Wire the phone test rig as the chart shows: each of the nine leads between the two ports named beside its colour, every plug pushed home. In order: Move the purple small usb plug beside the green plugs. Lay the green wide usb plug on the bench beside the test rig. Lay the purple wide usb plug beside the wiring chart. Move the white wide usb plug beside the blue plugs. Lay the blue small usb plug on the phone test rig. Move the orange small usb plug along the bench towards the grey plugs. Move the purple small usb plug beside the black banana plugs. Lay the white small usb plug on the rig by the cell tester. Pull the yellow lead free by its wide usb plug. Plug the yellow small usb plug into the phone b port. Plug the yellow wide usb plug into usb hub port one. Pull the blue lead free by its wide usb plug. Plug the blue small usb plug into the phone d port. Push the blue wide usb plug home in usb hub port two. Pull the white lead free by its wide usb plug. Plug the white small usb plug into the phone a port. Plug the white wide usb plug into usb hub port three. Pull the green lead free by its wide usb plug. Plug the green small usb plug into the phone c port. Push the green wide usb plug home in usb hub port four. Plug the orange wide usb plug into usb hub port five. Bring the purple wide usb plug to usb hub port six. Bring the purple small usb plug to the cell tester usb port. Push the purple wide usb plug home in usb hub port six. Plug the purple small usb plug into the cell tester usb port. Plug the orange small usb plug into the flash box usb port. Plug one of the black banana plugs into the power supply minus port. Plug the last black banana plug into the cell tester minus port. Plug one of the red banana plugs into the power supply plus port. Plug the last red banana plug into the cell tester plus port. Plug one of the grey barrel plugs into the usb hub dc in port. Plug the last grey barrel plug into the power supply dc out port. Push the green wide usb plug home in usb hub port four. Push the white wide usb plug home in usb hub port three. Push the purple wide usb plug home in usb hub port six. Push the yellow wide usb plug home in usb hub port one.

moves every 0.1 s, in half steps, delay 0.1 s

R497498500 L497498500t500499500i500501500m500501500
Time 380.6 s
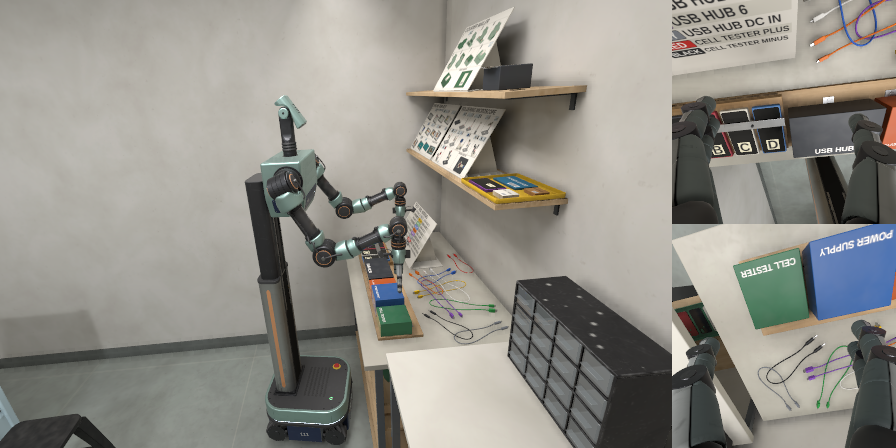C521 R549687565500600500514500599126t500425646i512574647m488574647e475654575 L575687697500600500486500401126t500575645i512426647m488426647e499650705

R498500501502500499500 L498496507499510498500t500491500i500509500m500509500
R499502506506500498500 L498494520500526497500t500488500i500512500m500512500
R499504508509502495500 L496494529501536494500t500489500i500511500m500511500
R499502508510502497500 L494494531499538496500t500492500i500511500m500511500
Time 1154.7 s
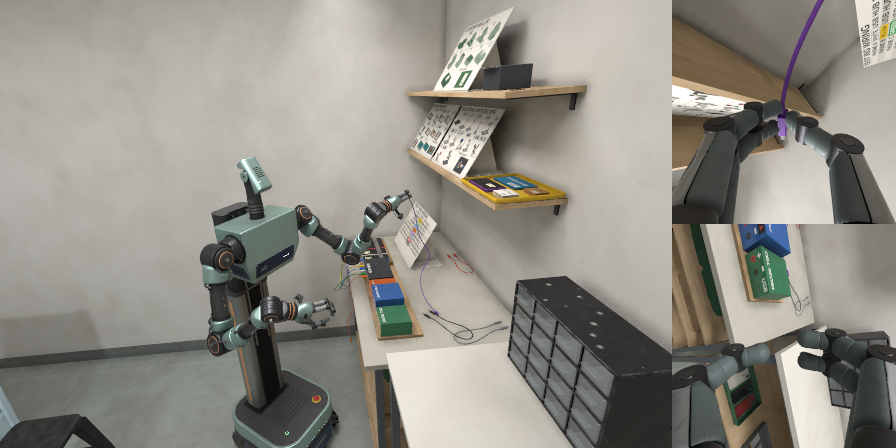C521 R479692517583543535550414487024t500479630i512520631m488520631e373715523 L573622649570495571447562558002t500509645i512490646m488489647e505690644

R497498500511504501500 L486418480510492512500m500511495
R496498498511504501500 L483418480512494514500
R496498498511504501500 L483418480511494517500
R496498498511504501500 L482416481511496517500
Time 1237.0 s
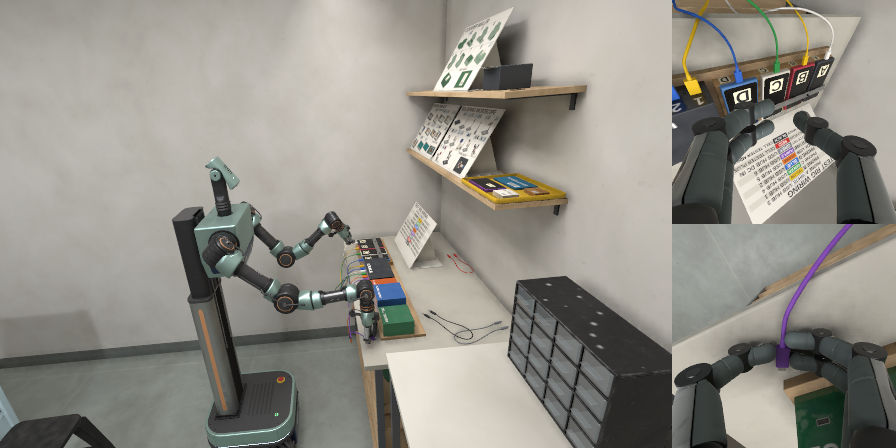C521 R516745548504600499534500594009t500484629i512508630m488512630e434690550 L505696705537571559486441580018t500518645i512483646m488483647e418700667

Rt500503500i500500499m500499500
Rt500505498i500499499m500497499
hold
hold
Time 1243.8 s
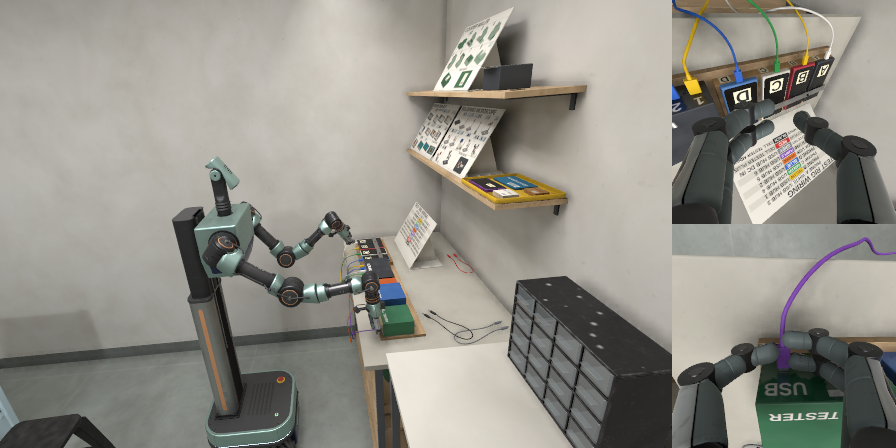C521 R523736551506600504488497599005t500487629i512507631m488511630e439683551 L505696705537571559486441580018t500518645i512483646m488483647e418700667

hold
R498496501497500505500
R497496503495500509500
R500496503
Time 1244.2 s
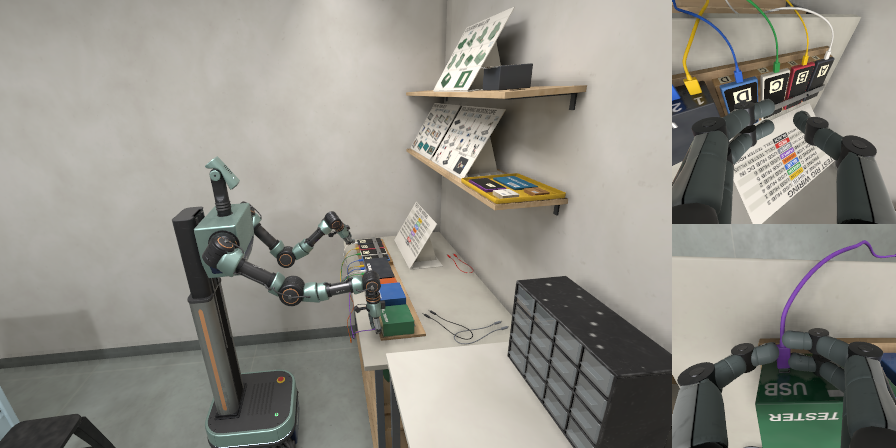C521 R523736551504600503489498599005t500487629i512507631m488511630e440682551 L505696705537571559486441580018t500518645i512483646m488483647e418700667

R501496504
R503496503
R504494502
R507494502503498500500
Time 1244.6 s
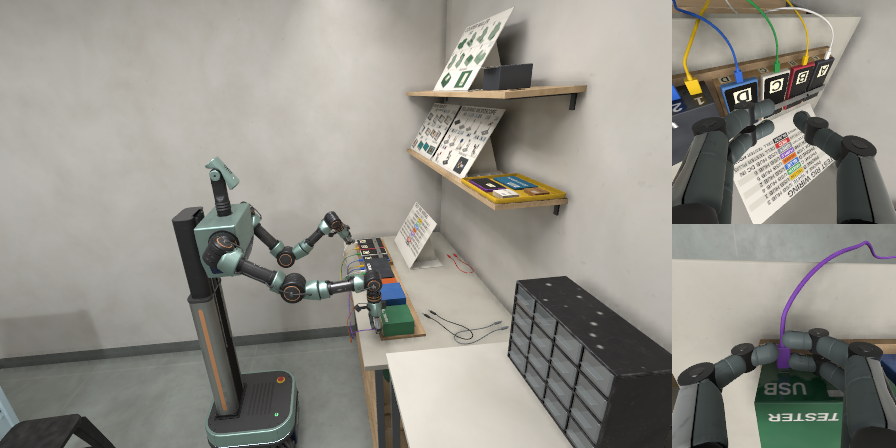C521 R523736551502600502489498599005t500487629i512507631m488511630e442679552 L505696705538571559486441580018t500518645i512483646m488483647e418700667

R508494504506498501500
R510494502499500498500
R510494502489502496500
R508494504493500498500
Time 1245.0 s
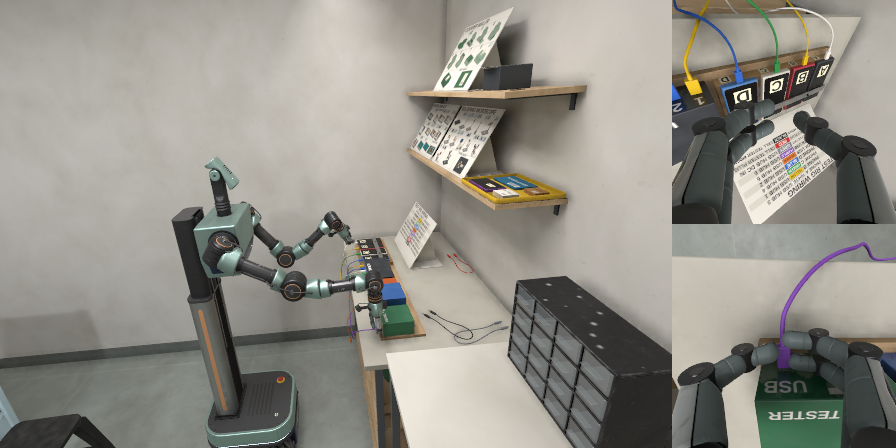C521 R523736551501600502488498599005t500487629i512507631m488511630e443677552 L505696705538571559486441580018t500518645i512483646m488483647e418700667

R508494504503500497500
hold
hold
hold
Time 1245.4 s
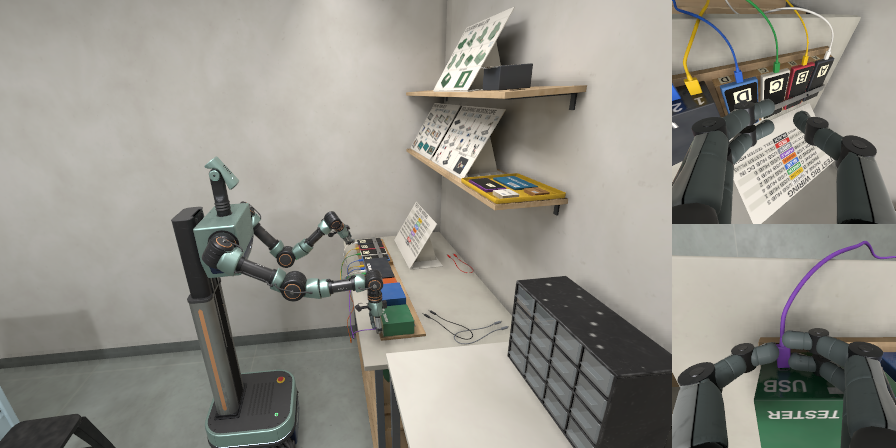C521 R523736551502600502489499599005t500487629i512507631m488511630e443677552 L505696705538571559486441580018t500518645i512483646m488483647e418700667

R510492502503498500500
hold
R513494503496498498500
R508496504490500498500
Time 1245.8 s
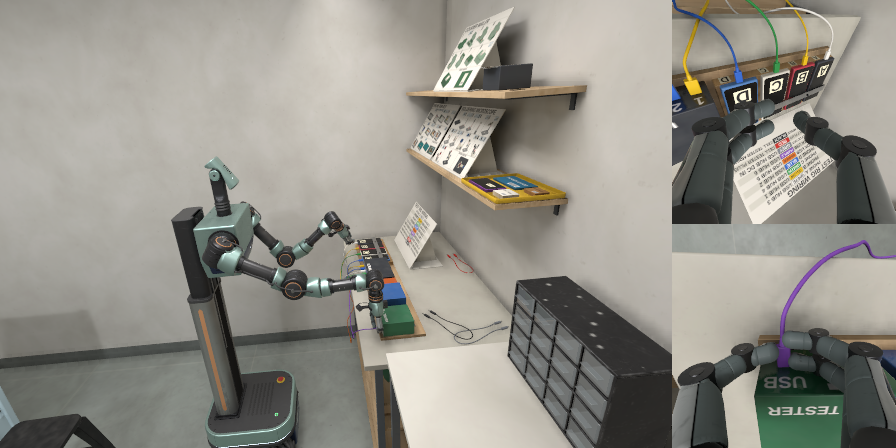C521 R524735551501600502488498599005t500487630i512507631m488511630e444676552 L505696705538571559486441580018t500518645i512483646m488483647e418700667

R508492504497500497500
R510492502506500498500
hold
R508492501503498497500
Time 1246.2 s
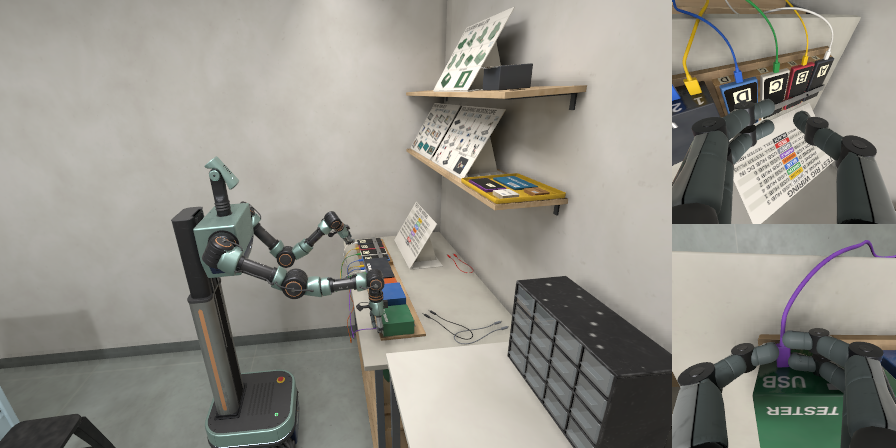C521 R524735551501600502488498599005t500487630i512507631m488511630e444675552 L505696705538571559486441580018t500518645i512483646m488483647e418700667

hold
hold
R506494501
R500496500
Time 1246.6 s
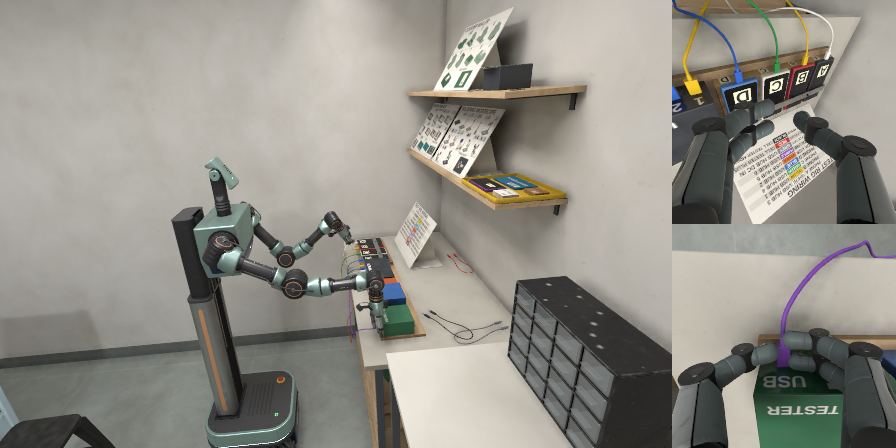C521 R524735551501600502488498599005t500487630i512507631m488511630e444675552 L505696705538571559486441580018t500518645i512483646m488483647e418700667

R497496500
R493498501
hold
hold
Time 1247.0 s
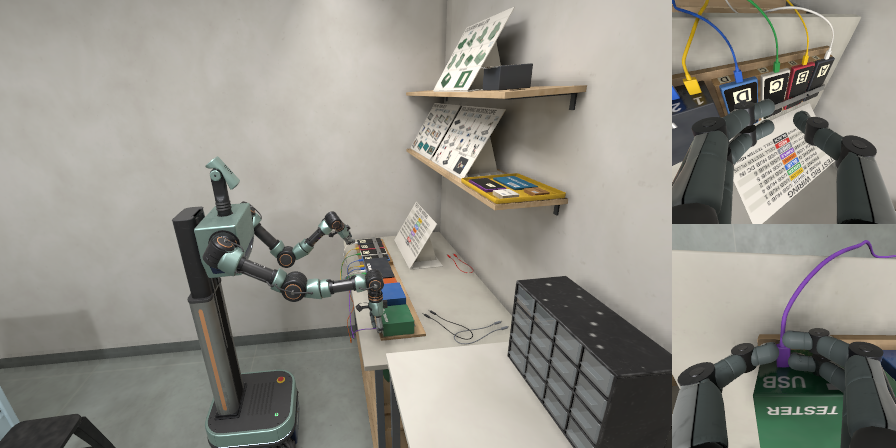C521 R524735551502600502488498599005t500487630i512507631m488511630e443678552 L506696705537571559486441580018t500518645i512483646m488483647e418700667

R494496499
hold
L499496498
Rt500508495i500495497m500494497 L503484487494504499500
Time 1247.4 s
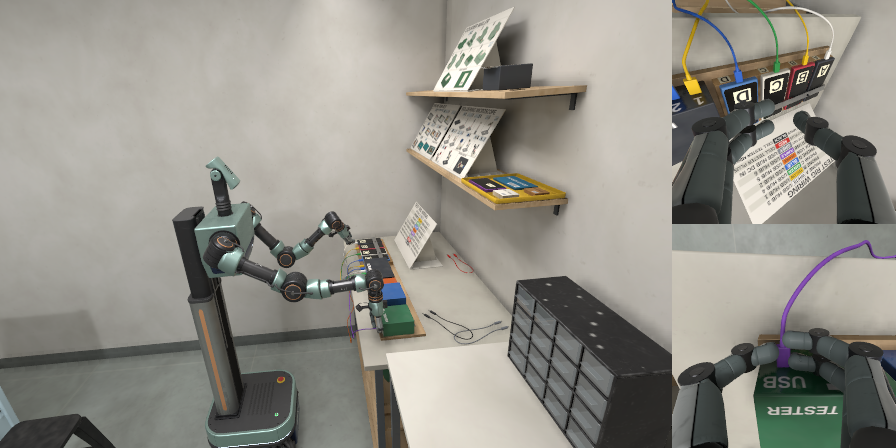C521 R524735551502600503487498599005t500487630i512507631m488511630e443678552 L506696705537571559486441580018t500518645i512483646m488483647e418700667

R497496500t500500498i500505499m500502499 L511472475489508496500
R498494501t500494500i500511500m500507500 L513464469488510495500
R498492501t500493500i500511500m500507500 L513466466486512496500
R497482500m500506501 L514466467487512497500
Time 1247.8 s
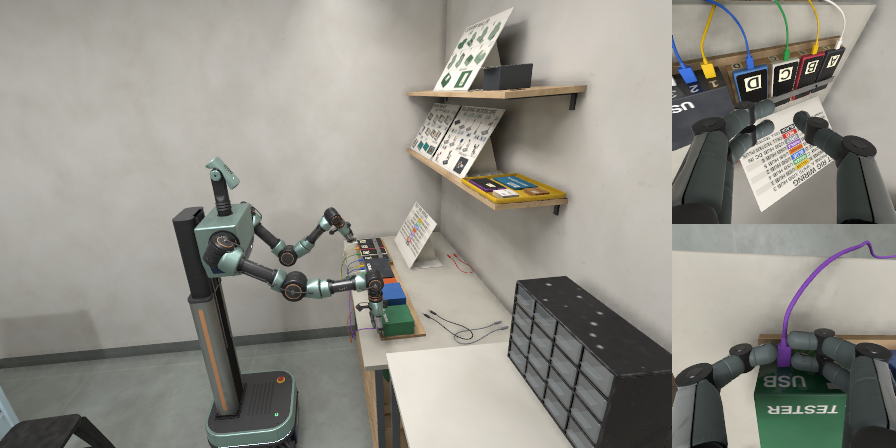C521 R524735551502600502487498599013t500484629i512513630m488515630e443677552 L508691699542574552489447584018t500518645i512483646m488483647e421698666

R497470500m500503500 L513466469486512496500
R496458498i500501500m500501500 L512466467488512495500
R492448499 L509466467489512496500
R486434499t500501500 L509464464489512496500
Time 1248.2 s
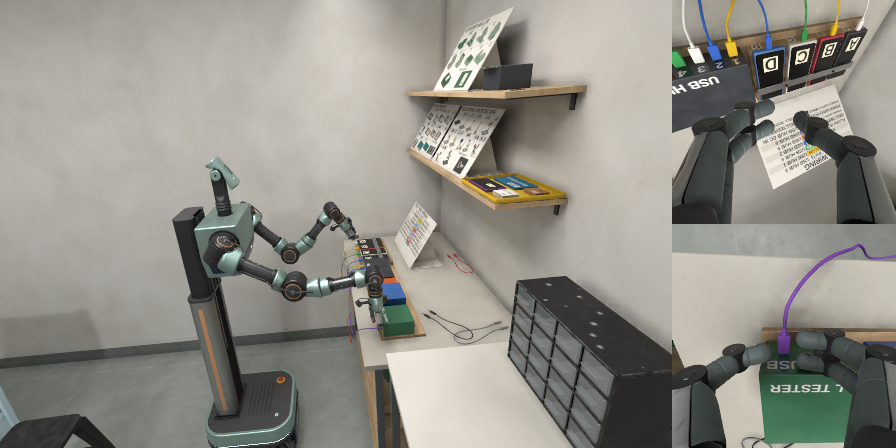C521 R524729551502600502487498599022t500480629i512519630m488519631e443677551 L511685692548577541495456589018t500518645i512483646m488483647e424694665

R482424497499500498500t500501500 L509464464488512495500
R492424484488496492500 L507466465488512495500
R504432468477492485500 L506466466489512496500
R508430460471490480500 L507466465488512495500
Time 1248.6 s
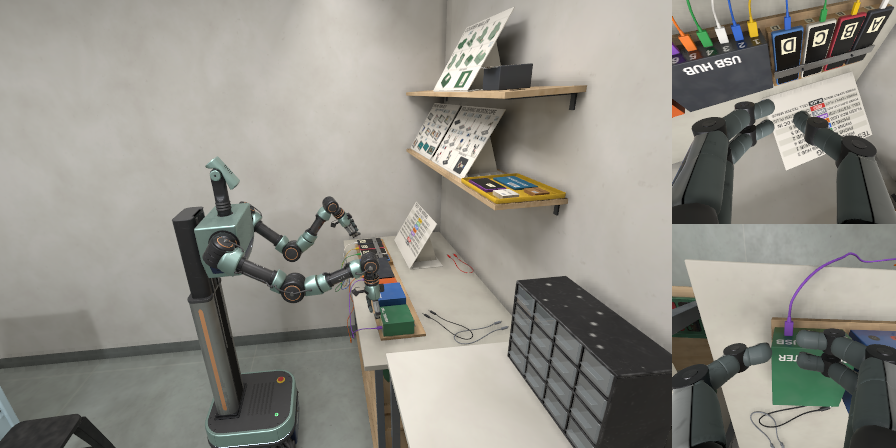C521 R522714548506600497486504599021t500481629i512519630m488519631e442678551 L514678684554579530502463593018t500518645i512483646m488483647e428690663

R505428456468492480500 L508468462488512495500
R498426457468492480500 L508468462489514496500
R493420457466492481500 L505466462489514496500
R485420457466494481500 L505468465491512495500
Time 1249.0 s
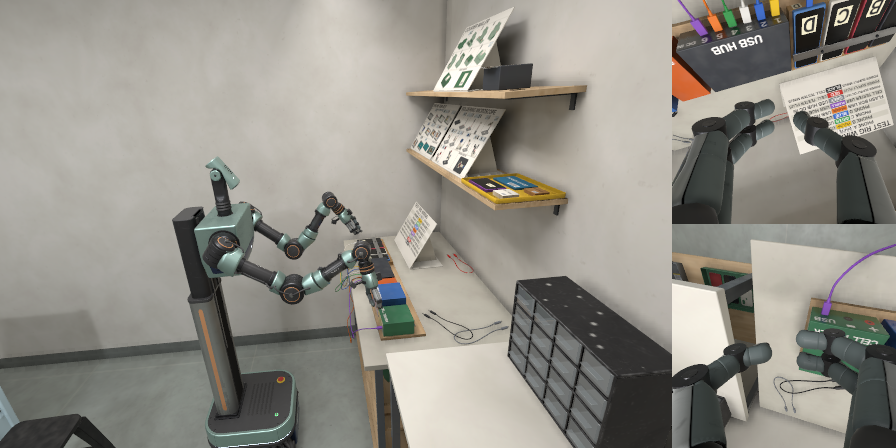C521 R524699538522595476482528594021t500481629i512519630m488519631e441680552 L516671676558579518510471595018t500518645i512483646m488483647e430686662

R478416458466494481500 L506470464489512493500
R467414457466494481500 L506470461488514495500
R458412459465494483500 L505468462488514495500
R450412458463494484500 L505468462491514495500
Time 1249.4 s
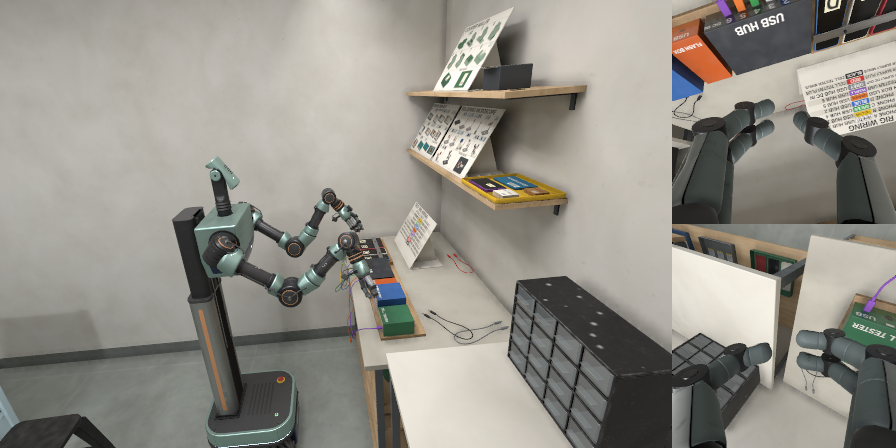C521 R519681529536582456483552584021t500481629i512519630m488519631e439684553 L518665668563578506518478596018t500518645i512483646m488483647e433683661

R444414461464494485500 L505470462491514495500
R438414463466494487500 L505470462491514495500
R433414467464494488500 L505470462491514495500
R430416469463494489500 L505468462489514493500
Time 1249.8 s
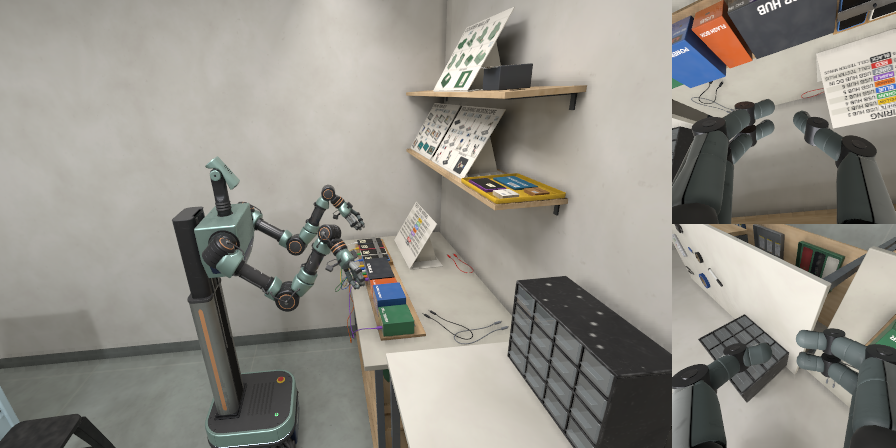C521 R508663520547564439486573567021t500481629i512519630m488519631e435689553 L519659659565576495527483595018t500518645i512483646m488483647e435680660

R430418472464492491500 L503470463489512493500
R429418474462494492500 L503468463491514495500
R425418476462496492500 L502468462491514495500
R425418479462496492500 L501468463491514495500
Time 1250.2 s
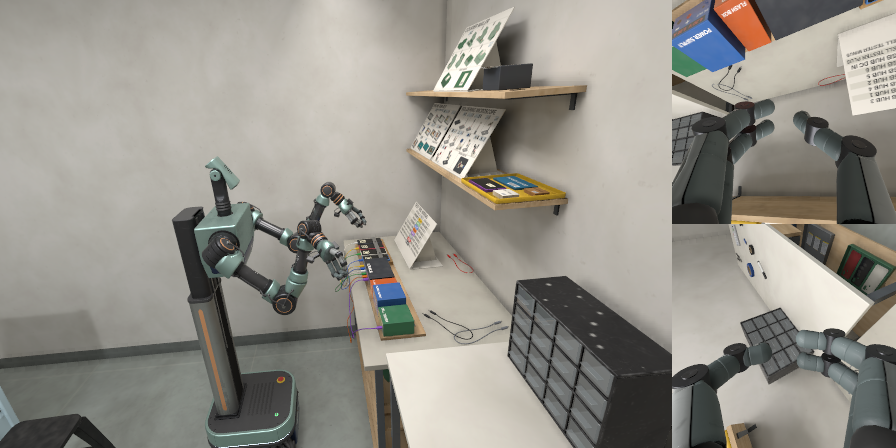C521 R493645514554543428488589544021t500481629i512519630m488519631e432692552 L521652651567572483535489593018t500518645i512483646m488483647e436676658

R431424482466498494500 L500472466491514495500
R454450489477500498500 L498480478
R482482497492500499500 L498492494
hold
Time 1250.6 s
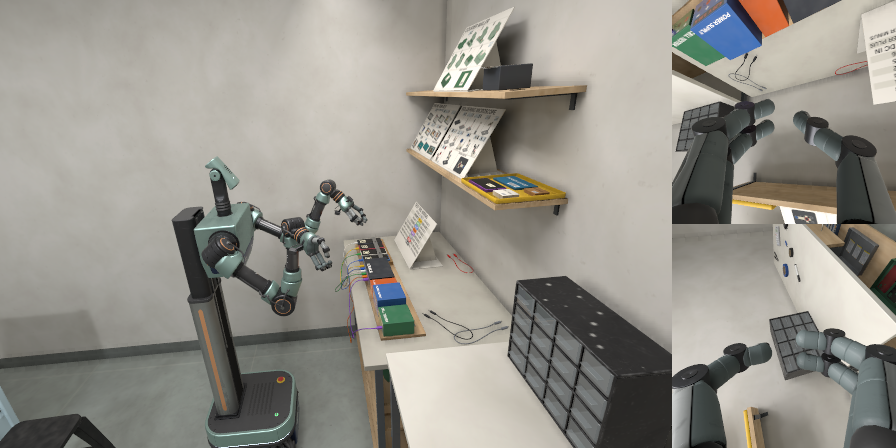C521 R482632511556527422490596526021t500481629i512519630m488519631e431693551 L521648645567570475542492591018t500518645i512483646m488483647e438673658

hold
hold
R498498501
hold
L496496501
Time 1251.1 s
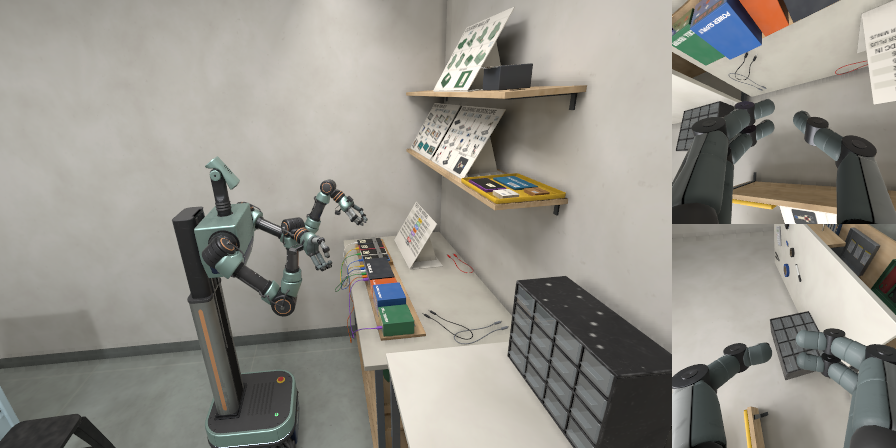C521 R482632511556527422490596526021t500481629i512519630m488519631e431693551 L521648645567569475542492591018t500518645i512483646m488483647e438673658

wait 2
L497498503
hold
B500502501
B500509504
B501520508
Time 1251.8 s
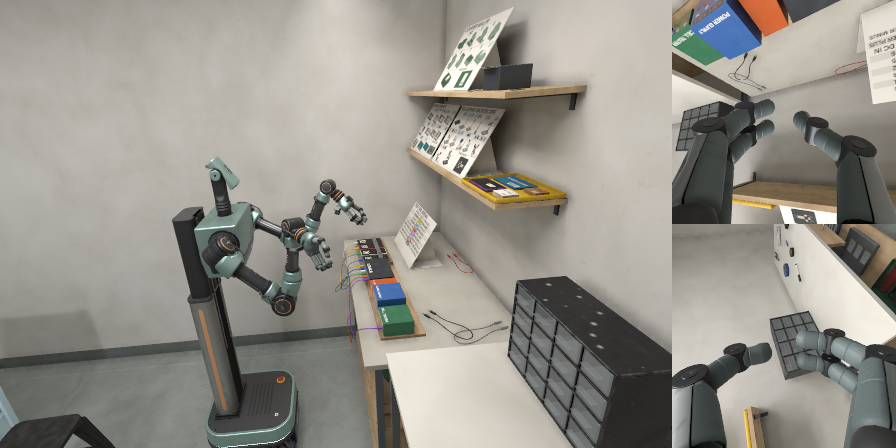C521 R482632511557527422490596526021t500481629i512519630m488519631e431693552 L521648645567570475542492591018t500518645i512483646m488483647e438673658

B502531513
B502542517
B502549521
B502557524
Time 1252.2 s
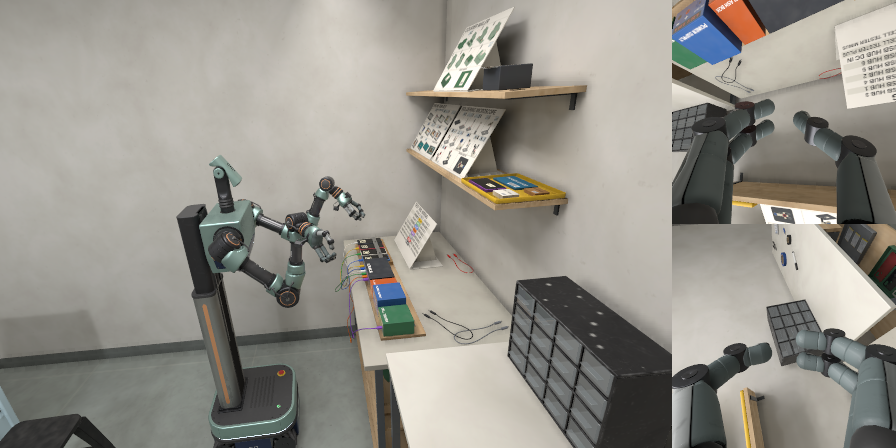C521 R487632530560527424489596525021t500481629i512519630m488519631e433693567 L520648667568570478538492592018t500518645i512483646m488483647e436673673

B502562526
B502566527
B502569529
B502569529
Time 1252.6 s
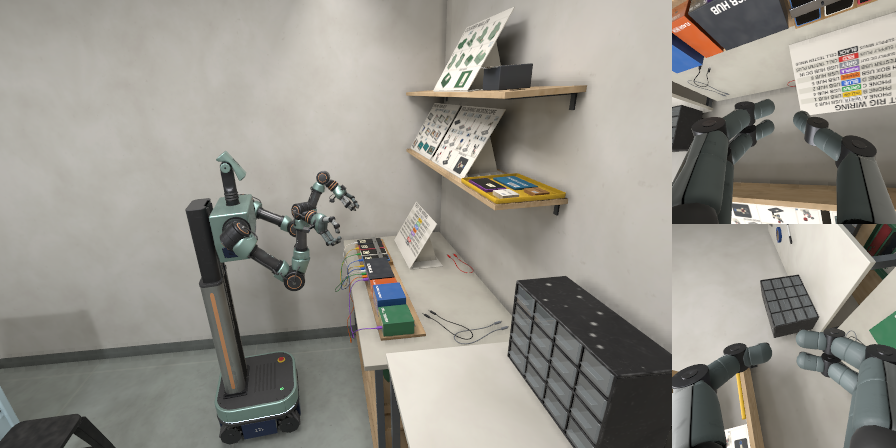C521 R492632568565527429487596525021t500481629i512519630m488519631e436693598 L514648706570570483530492595018t500518645i512483646m488483647e431673705

B502569529
B502565528
B501562526
B501556524
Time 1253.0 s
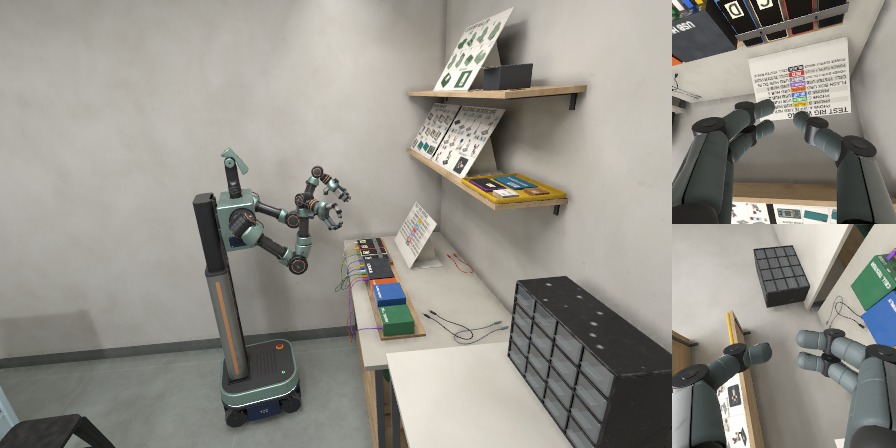C521 R494632609571526435485596523021t500481629i512519630m488519631e436693634 L505648749571569489522493597018t500518645i512483646m488483647e422673740

B502549521
L497498497 B502539517
B501531513
B501520508
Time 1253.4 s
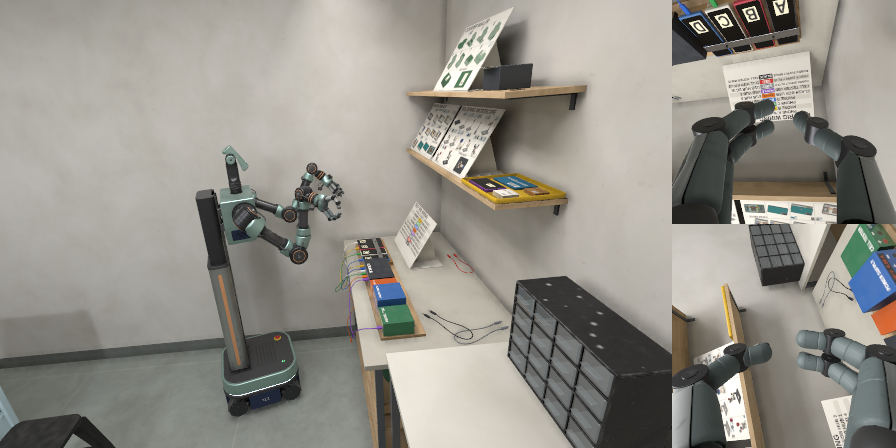C521 R494632637575526439484596522021t500481629i512519630m488519631e434693660 L496648777572569493517493598018t500518645i512483646m488483647e414673765

B501509504
hold
hold
hold
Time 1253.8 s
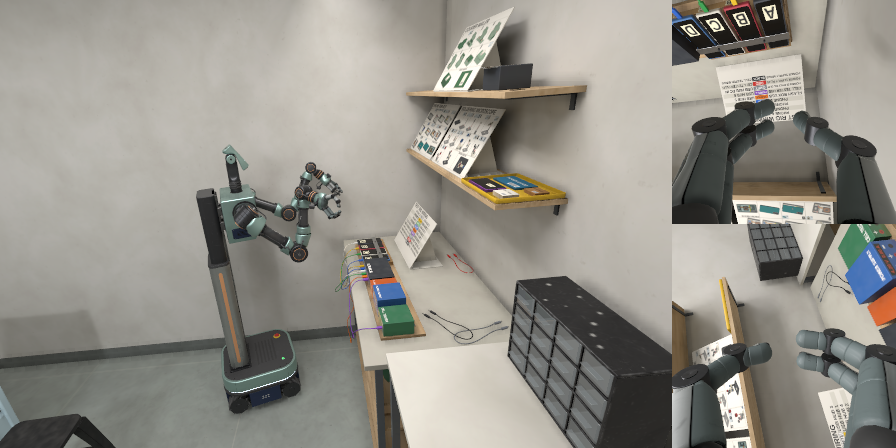C521 R494632642575527440484596522021t500481629i512519630m488519631e433693667 L495648781572569494516493598018t500518645i512483646m488483647e411673771

hold
hold
R497498503 L497500503
R497504500e500508500 L497504500e501506502
